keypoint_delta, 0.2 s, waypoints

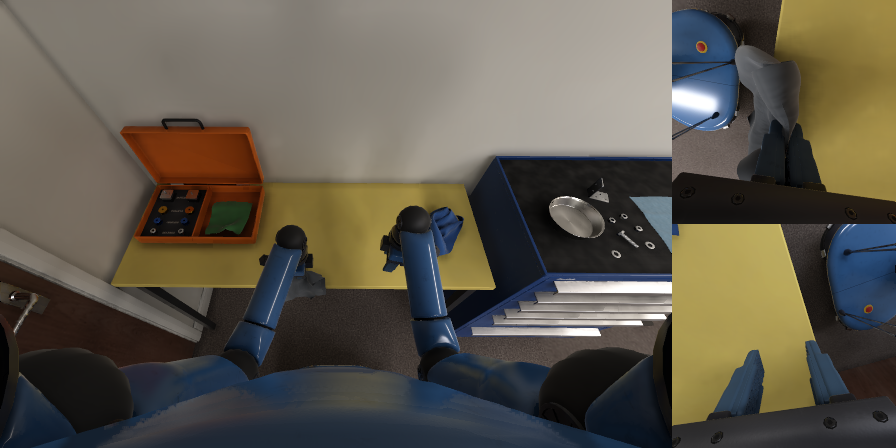R 160 770 362, -10 99 2, -17 0 -99, 46. L -114 840 349, 0 100 0, 1 0 100, 7. Base. Head 0 57. Camera 887, 0 84 54, 100 0 0

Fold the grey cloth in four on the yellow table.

R500500500 L500502520500502485500500494 B500500500
